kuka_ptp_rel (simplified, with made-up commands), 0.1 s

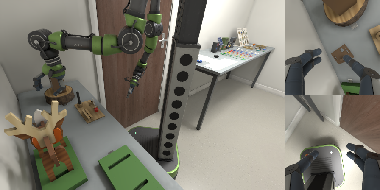R joints 40 -9 35 55 -59 4, 230 -201 651, 32 5 -95, -7 -99 -7, 70, tips 0 -44 145, 12 43 146, -12 43 146. L joints 12 5 89 0 -107 -2, 532 310 948, 47 7 -88, -87 -16 -47, 53, tips 0 36 145, 12 -35 146, -12 -35 146. Torso joints 816. Base. Camera 49 871 1312, 5 -85 -52, -99 -9 5

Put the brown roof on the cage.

R: GRIP(70.4)
L: PTP_REL {A1 1.29, A2 0.03, A3 -1.12, A4 3.60, A5 1.42, A6 4.57}
L: GRIP(53.8)
